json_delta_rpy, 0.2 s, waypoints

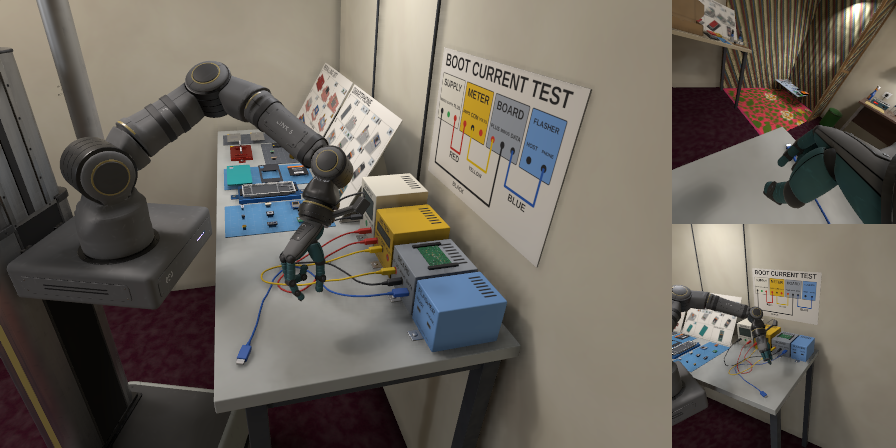R 465 -107 91, 25 -26 -93, -73 -68 -1, 13, tips 12 21 104, 13 58 105, 6 37 62. Base. Camera 566 -667 541, -9 87 -49, 99 11 2

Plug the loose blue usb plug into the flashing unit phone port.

{"arm": {"position": {"x": -46.1, "y": -22.5, "z": -3.2}, "rotation": {"roll": -0.3, "pitch": 0.6, "yaw": -20.5}, "thumb": {"thumb_x": -0.1, "thumb_y": 0.0, "thumb_z": 0.0}, "index": {"index_x": 0.0, "index_y": -0.1, "index_z": 0.0}, "middle": {"middle_x": 0.0, "middle_y": -0.1, "middle_z": 0.0}}}
